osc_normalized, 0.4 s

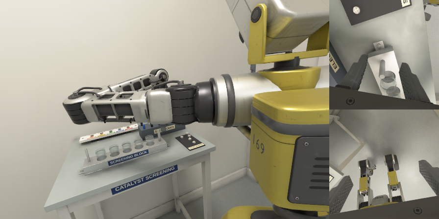R 384 -126 279, 0 0 -100, 0 -100 0, 110. L 264 322 106, 0 0 -100, -100 -3 0, 53. Base. Camera -318 195 346, 94 19 -27, 17 -98 -11

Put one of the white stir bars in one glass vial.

[0.000, 0.000, 0.000, 0.000, 0.000, 0.000, -1.00, 0.123, -0.533, -0.091, 0.000, 0.003, 0.288, 0.04, 0.000, 0.000, 0.000]
